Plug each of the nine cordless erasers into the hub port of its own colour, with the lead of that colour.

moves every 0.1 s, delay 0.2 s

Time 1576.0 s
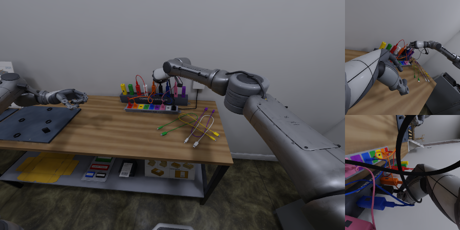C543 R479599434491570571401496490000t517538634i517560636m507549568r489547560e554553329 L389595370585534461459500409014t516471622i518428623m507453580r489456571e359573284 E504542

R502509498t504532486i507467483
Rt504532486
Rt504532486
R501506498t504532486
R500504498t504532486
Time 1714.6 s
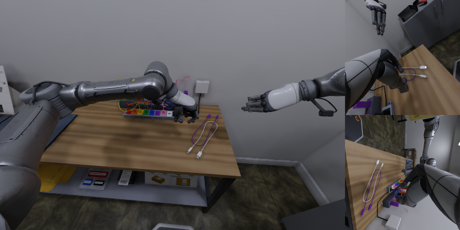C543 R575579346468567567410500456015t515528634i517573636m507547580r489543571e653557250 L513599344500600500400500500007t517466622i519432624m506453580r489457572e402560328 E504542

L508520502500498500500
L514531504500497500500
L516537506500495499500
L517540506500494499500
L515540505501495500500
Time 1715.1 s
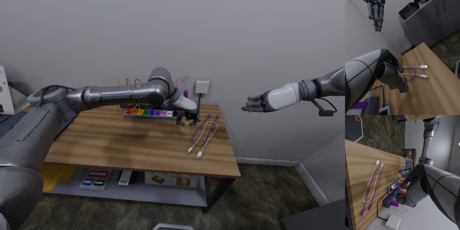C543 R575579346468567567410500457015t515528634i517573636m507547580r489543571e653557250 L518610346500600500400500496007t517466622i519432624m506453580r489457572e407568329 E504542

L513534504501496500500
L510526503
L506514501501498499500
hold
hold
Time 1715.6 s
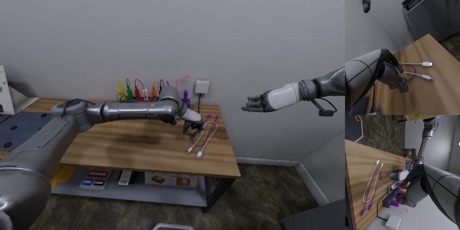C543 R575579346468567567410500457015t515528634i517573636m507547580r489543571e653557250 L524625348500600499400500490007t517466622i519432624m506453580r489457572e413579328 E504542

hold
L499512500
L500525500
L500530499
L500524499
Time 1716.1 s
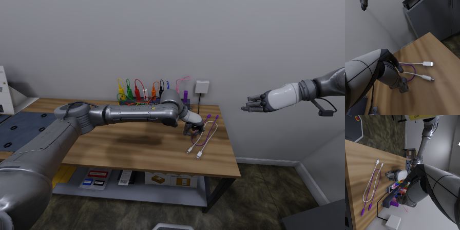C543 R575579346468567567410500456015t515528634i517573636m507547580r489543571e653557250 L524631349500600500401500489007t517466622i519432624m506453580r489457572e413582328 E504542

L498517499500500500500
L499510499
L499505499
L499503499
hold
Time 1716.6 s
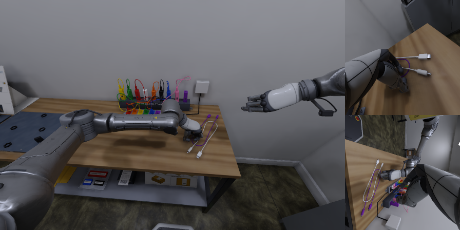C543 R575579346468567567410500456015t515528634i517573636m507547580r489543571e653557250 L525639348500600500401500489007t517466622i519433623m506453580r489457572e414587326 E504542

hold
Lt501496500i500502501
Lt501495500i500504501
Lt501495500
R499499499 Lt501495500i500504500
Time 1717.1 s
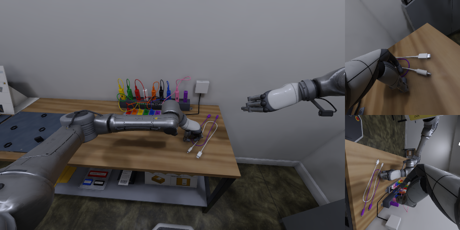C543 R575579347468567567410500456015t515528634i517573636m507547580r489543571e653557251 L525639349500600500401500489002t518462622i519434623m506453580r489457572e414587326 E504542

Lt501495500i500505500
Lt501495500
Lt501495500
Li500504501
Lt500497500
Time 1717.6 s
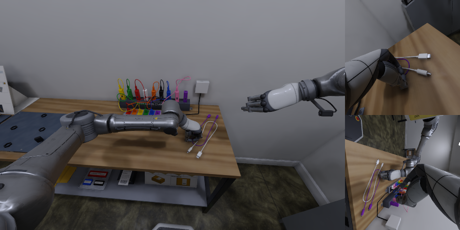C543 R575579347468567567410500456015t515528634i517573636m507547580r489543571e653557251 L525639349500600500401500489000t519455622i519439623m506453580r489457572e414587326 E504542

Lt501496500i501504501
Li501505500
L498502499
Li500505499
Li500506499
Lt500496498i500503498r500500499
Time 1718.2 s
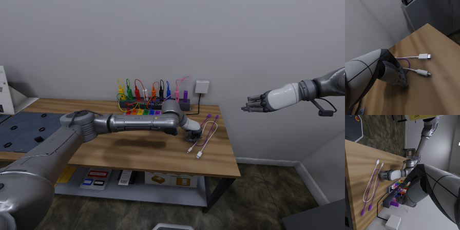C543 R575579347468567567410500456015t515528634i517573636m507547580r489543571e653557251 L525639349500600500401501489000t519453623i519441624m506453580r489457572e414587326 E504542

L498502499t501493497i501506497m500500498r500500497
Lt501492497m501500496
Lt501492497r500500497
Lm500500497r500500497
Lm500500497r500500497
Lm500500497r500500497
Lm500500497r500499497
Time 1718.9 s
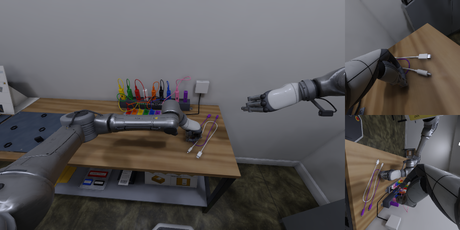C543 R575579347468567567410500456015t515528634i517573636m507547580r489543571e653557251 L525639349500600500401500489000t519453623i519441624m507453576r489456567e414587326 E504542

Lm500500497r500499497
Lm500500497
L499499499m500499498r500499498
hold
L498499499m500499499
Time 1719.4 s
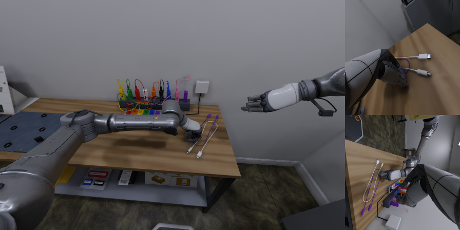C543 R575579347468567567410500456015t515528634i517573636m507547580r489543571e653557251 L525639349500600500401500489000t519453623i519441624m507453570r489455562e414587326 E504542

L498497498r500499500
L497494498
L496491497
L493488495
L488484492
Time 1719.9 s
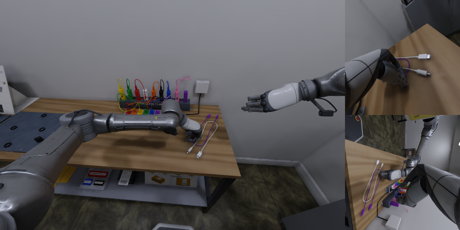C543 R575579346468567567410500456015t515528634i517573636m507547580r489543571e653557250 L524637348500600500401500489000t519453623i519441624m507452569r489454562e413586326 E504542

L484481488
L481481486
L480482485
L478484485
L478485484
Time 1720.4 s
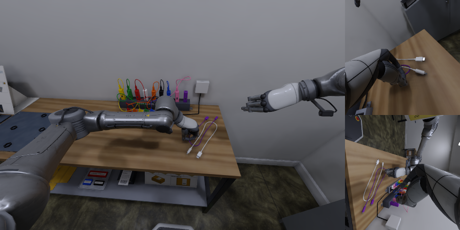C543 R575579346468567567410500456015t515528634i517573636m507547580r489543571e653557250 L517629343500600500401500489000t519453623i519441624m507452569r489454562e405581324 E504542

L478486483
L480488485
L484491488
L489494492
L492495494
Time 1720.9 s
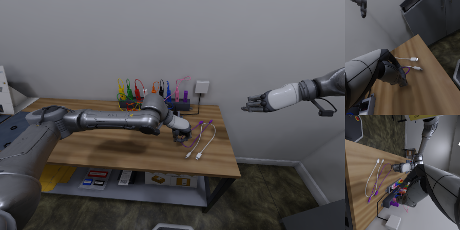C543 R576579347468567567410500456015t515528634i517573636m507547580r489543571e653557250 L507622336500600500401500489000t519453623i519441624m507452569r489454562e394577321 E504542

L493496496
hold
L498499498
hold
hold
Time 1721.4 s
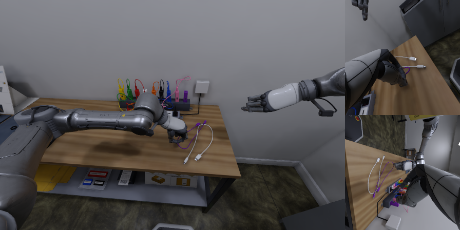C543 R576579347468567567410500456015t515528634i517573636m507547580r489543571e653557250 L504621334500600500401500489000t519453623i519441624m507452569r489454562e392576320 E504542

hold
L496497500
L492494501
L488491502
L485488503
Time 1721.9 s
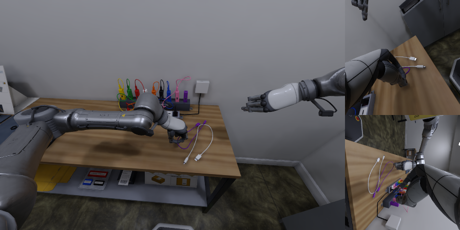C543 R576579347468567567410500456015t515528634i517573636m507547580r489543571e653557250 L503620334500600500401500489000t519453623i519441624m507452569r489454562e391575319 E504542

L481483505
L477478506
L475474507
L476472507
L478470508
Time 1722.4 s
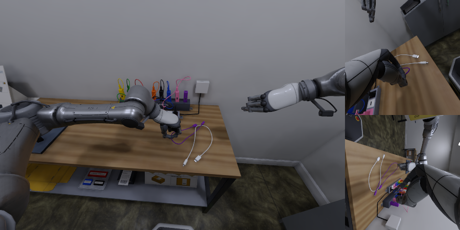C543 R576579347468567567410500456015t515528634i517573636m507547580r489543571e653557250 L495612336500600500401500489000t519453623i519441624m507452569r489454562e383566315 E504542

L480470508
L481469508
L483470507
L487474506
L490480504
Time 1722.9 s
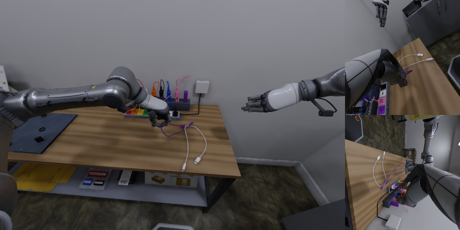C543 R576579347468567567410500456015t515528634i517573636m507547580r489543571e653557250 L484596341500600500401500489000t519453623i519441624m507452569r489454562e376554311 E504542

L493486503
L495489502
L497494501
L498497499
hold
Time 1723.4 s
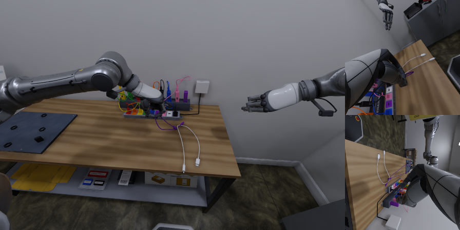C543 R576579347468567567410500456015t515528634i517573636m507547580r489543571e653557250 L480589343500600500401500489000t519453623i519441624m507452569r489454562e375550310 E504542

hold
hold
hold
hold
hold
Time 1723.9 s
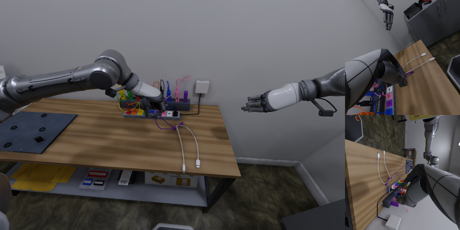C543 R576579347468567567410500456015t515528634i517573636m507547580r489543571e653557250 L480589343500600500401500489000t519453623i519441624m507452569r489454562e375550310 E504542

hold
hold
hold
hold
hold
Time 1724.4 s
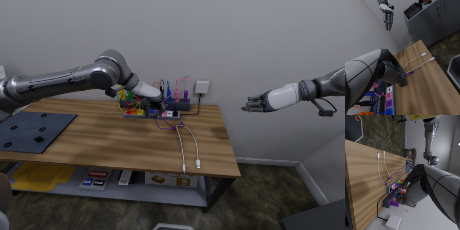C543 R576579347468567567410500456015t515528634i517573636m507547580r489543571e653557250 L480589343500600500401500489000t519453623i519441624m507452569r489454562e375550310 E504542

L502497502
L504494504
L507491507
L510489509
L514485512e517491514
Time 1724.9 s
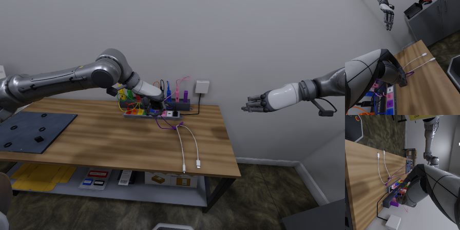C543 R576579347468567567410500457015t515528634i517573636m507547580r489543571e653557250 L482587345500600500401500489000t519453623i519441624m507452569r489454562e377549311 E504542

L517480515e520490516
L519476517
L519475517
L519476517
L518475516
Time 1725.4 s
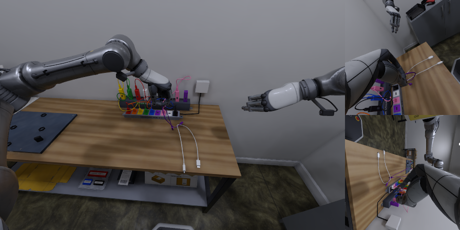C543 R576579346468567567410500457015t515528634i517573636m507547580r489543571e653557250 L491577353500600499401500490000t519453623i519441624m507452569r489454562e386544319 E504542

L518474515
L518474515
L518474514
L517473513
L517472513
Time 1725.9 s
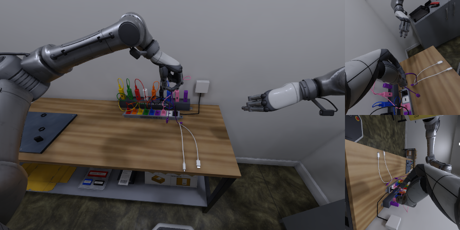C543 R576579346468567567410500457015t515528634i517573636m507547580r489543571e653557250 L500565361500600499401500490000t519453623i519441624m507452569r489454562e399538326 E504542

L516473512
L513477509
L509482506
L506486504e511489502
L504490502e509492502
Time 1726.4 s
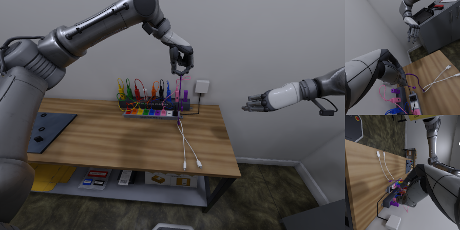C543 R575579346468567567410500457015t515528634i517573636m507547580r489543571e653557250 L508553367500600500401500490000t519453623i519441624m507452569r489454562e410532329 E504542

hold
L499498499
hold
hold
L499499499
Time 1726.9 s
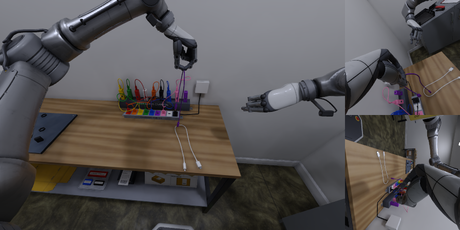C543 R575579346468567567410500456015t515528634i517573636m507547580r489543571e653557250 L510550368500600500401500489000t519453623i519441624m507452569r489454562e412530330 E504542

hold
hold
hold
hold
hold
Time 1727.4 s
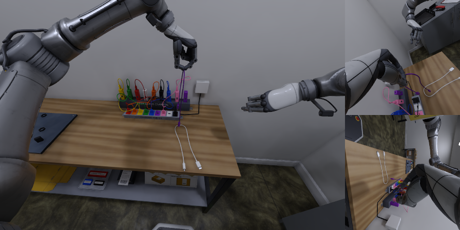C543 R575579346468567567410500456015t515528634i517573636m507547580r489543571e653557250 L510550368500600500401500489000t519453623i519441624m507452569r489454562e412530330 E504542

hold
hold
hold
hold
hold
